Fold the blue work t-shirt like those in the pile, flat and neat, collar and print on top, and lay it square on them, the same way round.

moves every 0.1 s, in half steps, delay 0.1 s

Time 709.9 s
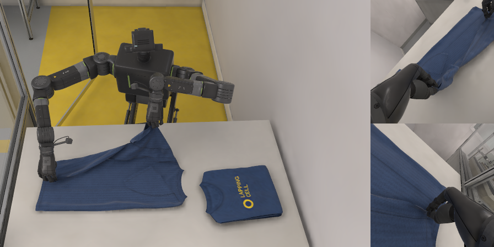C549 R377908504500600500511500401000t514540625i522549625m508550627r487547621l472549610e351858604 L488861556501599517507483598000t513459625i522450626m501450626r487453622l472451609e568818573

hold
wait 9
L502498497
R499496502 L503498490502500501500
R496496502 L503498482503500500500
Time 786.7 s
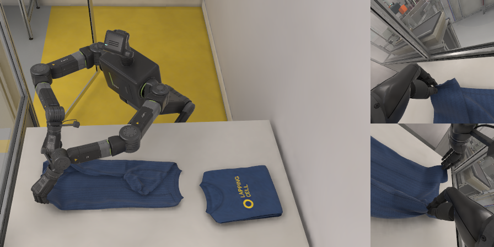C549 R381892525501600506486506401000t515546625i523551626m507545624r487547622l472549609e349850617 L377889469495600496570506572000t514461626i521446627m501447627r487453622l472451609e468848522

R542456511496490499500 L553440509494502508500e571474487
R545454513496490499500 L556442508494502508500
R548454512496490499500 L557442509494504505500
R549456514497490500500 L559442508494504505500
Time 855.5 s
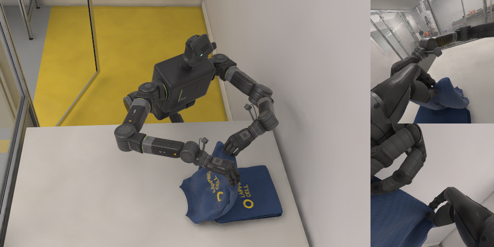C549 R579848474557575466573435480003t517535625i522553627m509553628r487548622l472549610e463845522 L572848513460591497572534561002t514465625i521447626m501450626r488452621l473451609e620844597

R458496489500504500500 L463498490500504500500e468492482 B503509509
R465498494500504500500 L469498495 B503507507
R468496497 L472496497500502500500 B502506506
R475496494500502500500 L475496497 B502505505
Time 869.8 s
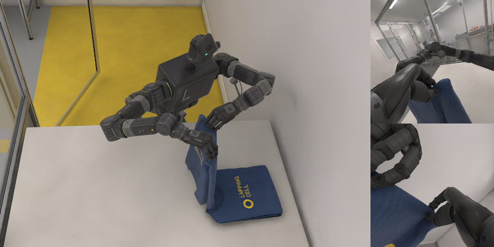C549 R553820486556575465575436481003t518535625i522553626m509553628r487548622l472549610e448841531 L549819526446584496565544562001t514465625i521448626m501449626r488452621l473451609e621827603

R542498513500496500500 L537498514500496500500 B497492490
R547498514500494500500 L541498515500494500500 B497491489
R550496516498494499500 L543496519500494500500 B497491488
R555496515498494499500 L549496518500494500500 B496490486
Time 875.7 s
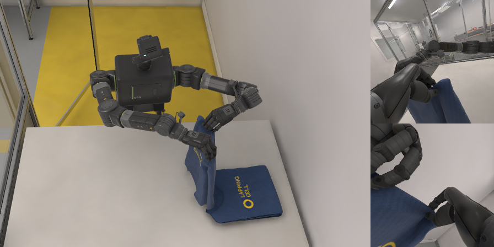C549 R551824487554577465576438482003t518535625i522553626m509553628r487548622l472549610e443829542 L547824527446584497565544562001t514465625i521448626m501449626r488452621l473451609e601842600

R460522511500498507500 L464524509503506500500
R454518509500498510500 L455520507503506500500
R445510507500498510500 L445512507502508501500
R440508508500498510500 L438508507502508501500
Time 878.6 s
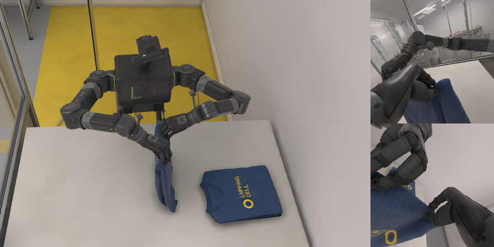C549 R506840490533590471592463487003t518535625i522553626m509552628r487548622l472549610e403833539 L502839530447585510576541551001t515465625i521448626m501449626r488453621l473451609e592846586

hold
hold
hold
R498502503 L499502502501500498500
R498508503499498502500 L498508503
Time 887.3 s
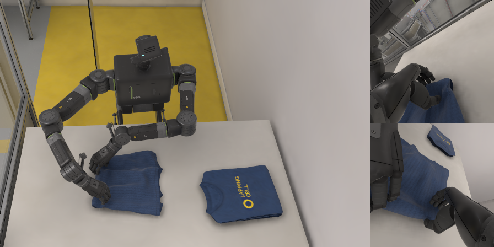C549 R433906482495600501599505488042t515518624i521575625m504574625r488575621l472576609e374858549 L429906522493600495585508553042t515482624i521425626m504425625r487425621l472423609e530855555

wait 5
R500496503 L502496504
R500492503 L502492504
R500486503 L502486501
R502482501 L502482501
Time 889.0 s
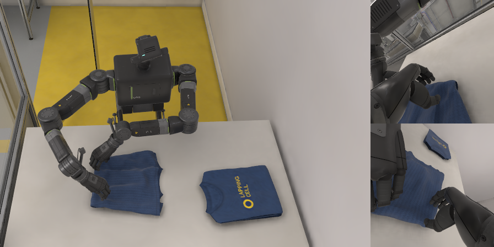C549 R433896482496600501599504486041t515519625i521575625m504575625r488575621l473577609e373854549 L431896522493600495585508553040t515481624i521426625m504425625r487425622l473423609e531850555

R506464509498504499500 L543460492497500500500
R509464514497506498500e489482509 L562460486496500499500e550478506
R512466521497506498500 L577462482496502499500e560480509
R514468525497504498500 L591464477496502499500
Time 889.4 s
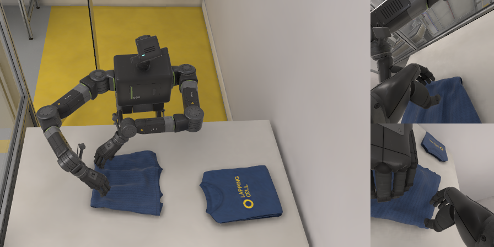C549 R434889484498600499599502484041t515519625i521575625m504575625r488575621l473577609e372852550 L438888520493600494585509553040t515481624i521426625m504425625r487425622l473423609e538847556

R517474527497504498500 L600468474497502498500
R519480528497504498500 L603472471497502498500
R520486534497506500500 L598478470497502498500
R526490539497504500500 L591488470497502498500
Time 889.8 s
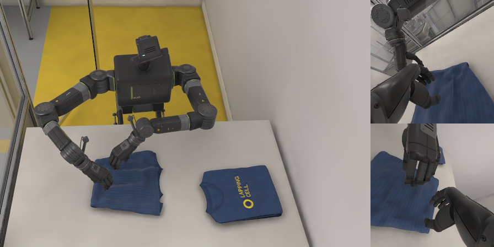C549 R437884488499600497598500481041t515519625i521575625m504575625r488575621l473577609e369850553 L457882514494599491585510551040t515481624i521426625m504425625r487425622l473423609e553845559

R533494546497504500500 L583494467495504496500e548506520
R542496558496504502500 L582500458495504496500
R554498569 L581500450495504496500
R564498579498504503500 L579504441496506495500
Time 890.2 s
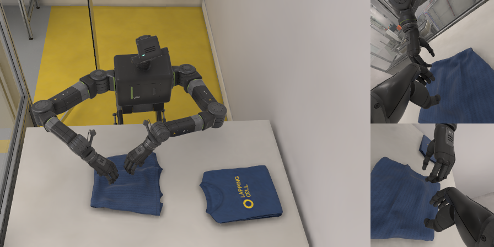C549 R443883497498600495597501478041t515519625i521575625m504575625r488575621l473577609e366849555 L474881506495599488587510549040t515481624i521426625m504425625r487425622l473423609e564847563

R571498583498504503500 L577508435495506494500
R573498587496504502500e514482491 L572510431495506494500
R575498587e519476487 L565510434495506496500
R574498586499502502500e530478480 L557510438495506496500
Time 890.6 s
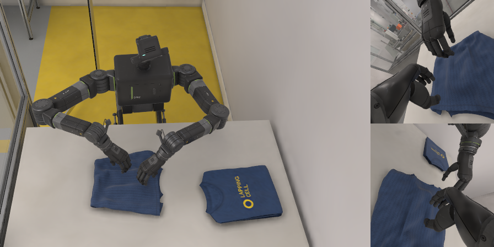C549 R456883513496600493597502475041t515519625i521575625m504575625r488575621l473577609e366847555 L490883493498599485589508545040t515481624i521426625m504425625r487425622l473423609e566850564

R573498580498504503500 L547512445494504495500
R569498572 L534514456495504494500
R565502564498502503500 L523516465496504495500
R562510557 L518516468498504496500
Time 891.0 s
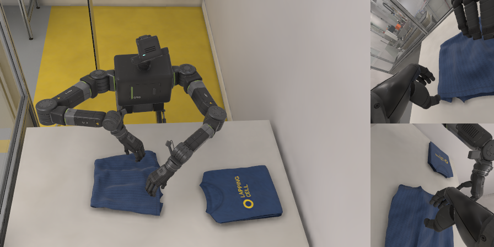C549 R470883528494599491596503473041t515519625i521575625m504575625r488575621l473577609e373842550 L499885481500598482591507542040t515481624i521426625m504425625r487425622l473423609e562853562

R560518553498500503500 L514518473497504498500
R556524548e557490472 L512520477497504498500
R553526543499500502500 L508520481498504496500
R546528538499500502500 L508520486498504496500
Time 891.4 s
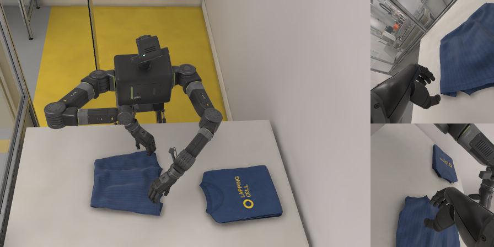C549 R482887538492599490596505472041t515519625i521575625m504575625r488575621l473577609e385840544 L502890475502598481592506539040t515481624i521426625m504425625r487425622l473423609e558855560

R541528532 L505518489
R534526527499500502500 L504518491498504499500
R531522522 L502516494
R526520519499500502500 L500512497500502497500
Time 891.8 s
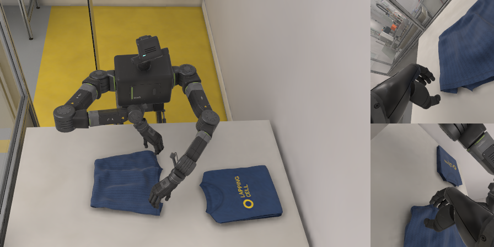C549 R491893545490599489596506472041t515519625i521575625m504575625r488575621l473577609e395840540 L504894472503598480593504536040t515481624i521426625m504425625r487425622l473423609e554857559

R521518515 L501510498
R516512512 L500508500498502499500
R511508508 L500506500
hold
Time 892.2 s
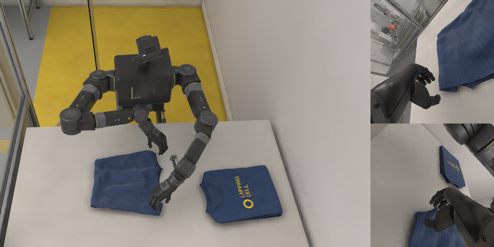C549 R495896547490599489596507472041t515519625i521575625m504575625r488575621l473577609e401842538 L504897471504598480594504535040t515481624i521426625m504425625r487425622l473423609e553858559

hold
hold
hold
R499502502497496500500 L500500503
R499506502494494501500 L500506503
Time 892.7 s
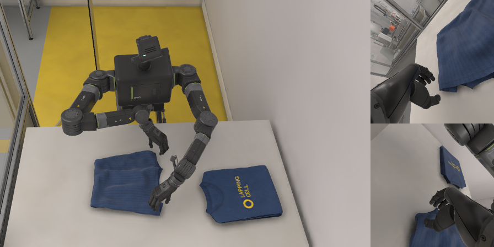C549 R496897548490599489596507472041t515519625i521575625m504575625r488575621l473577609e402842538 L504897471504598479594504535040t515481624i521426625m504425625r487425622l473423609e552858558

R498512503493492500500 L499512502502500501500
R498518503492488501500 L499518502e494504498
R496522502490486500500 L498520503500500503500e497506498
R496524502490486500500 L499522502500500503500
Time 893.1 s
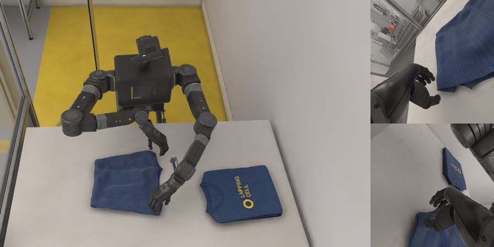C549 R495900548490598483598506479041t515519625i521575625m504575625r488575621l473577609e402843538 L503900471503598480594504535040t515481624i521426625m504425625r487425622l473423609e552859558

R496524502489484502500 L499524502
R498526503489484502500 L499524502500500503500
R498522503490486500500e497508500 L499522502500500503500
R497518500491490499500 L499516502500500503500
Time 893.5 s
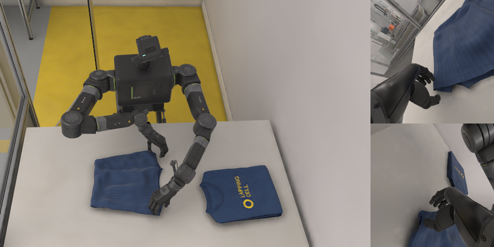C549 R495906548492596475599506489041t515519625i521575625m504575625r488575621l473577609e401846537 L503905471501598481594506535040t515481624i521426625m504425625r487425622l473423609e552861558

R497512500493492500500 L498512503
R499508502494494501500 L500508503502500501500
hold
L500498503
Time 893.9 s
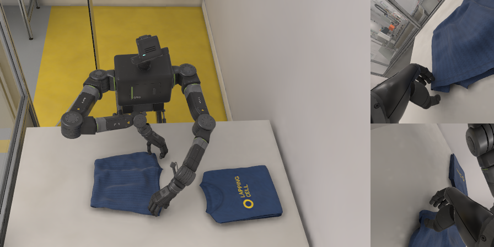C549 R495908547493595470600505494041t515519625i521575625m504575625r488575621l473577609e400847537 L503908471500598482594507535040t515481624i521426625m504425625r487425622l473423609e551863559

hold
L500498503
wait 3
R499500502 L500498503
R499502502 L499502502
R500506500 L499504502
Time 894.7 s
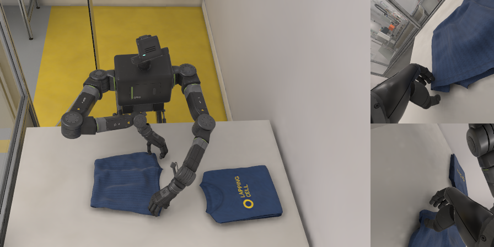C549 R494908547493595470600505494041t515519625i521575625m504575625r488575621l473577609e400847537 L503908471500598482594506535040t515481624i521426625m504425625r487425622l473423609e550863558

R500506500 L499504502
R498504499 L502504501
R498504499 L502504501
R500504500t500500499 L500504503
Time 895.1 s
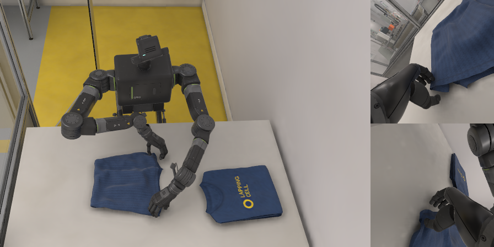C549 R494910547493595470600505494041t515519625i521575625m504575625r488575621l473577609e400848537 L503910470500598482594506535040t515481624i521426625m504425625r487425622l473423609e550864558

R500504500 L499504502
R500504500
R500506500t500501500 L499502502
R500506500
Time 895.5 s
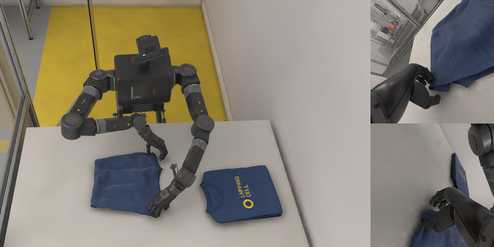C549 R494911546493595470600505494041t515519624i521574625m504575625r488575621l473577609e400849537 L503910470500598482594507535040t515481624i521426625m504425625r487425622l473423609e549864558

L500502503
L502504501
Li500499500
hold
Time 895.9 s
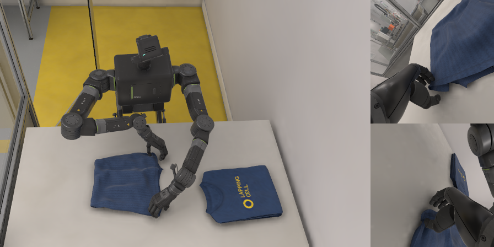C549 R495911546494595470600505494040t515519624i521574625m504575625r488575621l473577609e400850537 L503911470500598481594507535040t515481624i521426625m504425625r487425622l473423609e549865558

hold
R497504500t500505500i500496500m500495500r500496500l500495500 L499502502t500495500i500504500m500505500r500505500l500504500
R494504501 L497502500
R492504501m500495500r500496500l500495500 L496502499i500504500m500505500r500505500l500504500
R492504501t500504500i500496500m500495500r500496500l500495500 L497502500t500496500i500504500m500505500r500505500l500504500
R492504501i501496500m500495500r500496500l500495500 L497502500t500496500m500505500r500505500l500504500
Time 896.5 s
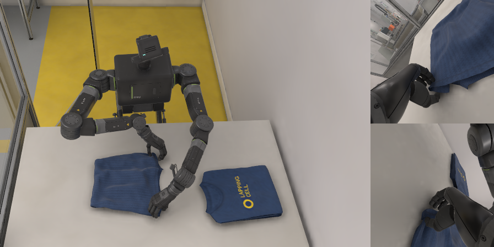C549 R494911546494595470600505494032t515523624i520572625m504570625r488571621l473572609e399850538 L502911470499598481594507534031t515476624i521430625m504430625r488430622l473427609e548865558

R493504503t500503500m500495500r500496500l500495500 L497502500t500496500i500503500m500505500r500505500l500505500
R492504504t500503500i501496500m500495500r500496500l500495500 L496504499t500496500i500503500m500505500r500505500l500505500
R492506504t500503500i500496500m500495500r500496500l500495500 L496504499t500496500i500503501m500505500r500505500l500505500
R490506503t500503500i500496500m500495500r500496500l500495500 L496504499t500496500i501503501m500505500r500505500l500505500
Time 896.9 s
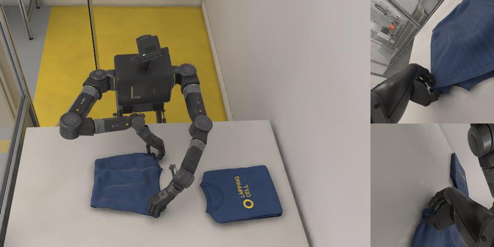C549 R493911546494595470600505494024t515527624i521569625m504563625r488566621l473565609e398850538 L501911470499598481594507534022t515472624i520434625m504436625r488436622l473433609e547865558

R490506503t501504500i500496500m500495500r500496500l500495500 L497504500t500496500i501503501m500505500r500505500l500505500
R490504503i500496500m500495500r500496500l500495500 L497504500t500495500i500504500m500505500r500505500l500505500
R490506503t501503500i500495500m500495500r500496500l500495500 L497506500t500495500i500505500m500505500r500505500l500506500
R490506503t500503500i500495500m500494499r500496500l500495500 L496506499t500495500i500505500m500505500r500505500l500506500
